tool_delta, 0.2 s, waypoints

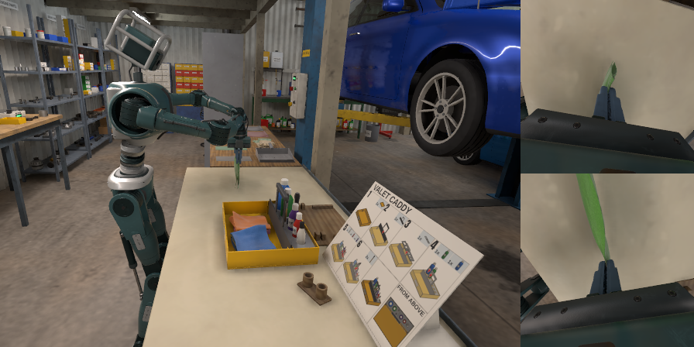R -91 434 1495, 0 100 -1, 99 0 13, 2. L -116 434 1700, -1 100 -1, 99 1 13, 2. Base. Camera 588, 1 31 95, 100 -4 0

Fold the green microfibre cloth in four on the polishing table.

R476512490500500500498 L477509491500500499498 B500500500
